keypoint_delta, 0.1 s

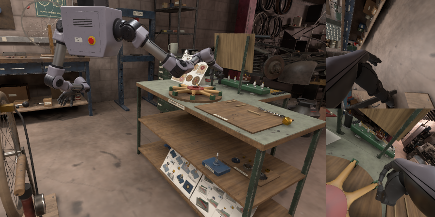R 404 298 1533, 1 100 1, 93 -1 38, 2, tips 15 34 108, 22 57 110, 5 45 63, -12 42 56, -28 39 51. L -763 563 1594, -18 85 -49, 84 -12 -53, 96, tips 15 12 123, 26 -105 124, 5 -106 125, -16 -106 122, -40 -102 103. Base. Camera 1232, 1 33 94, 100 -4 0

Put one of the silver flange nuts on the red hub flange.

R502500497503499502495499498t501504497i500495498m500500500r500500500l500500501 L502501496500500500500501500i500500500m500500500 B506507505
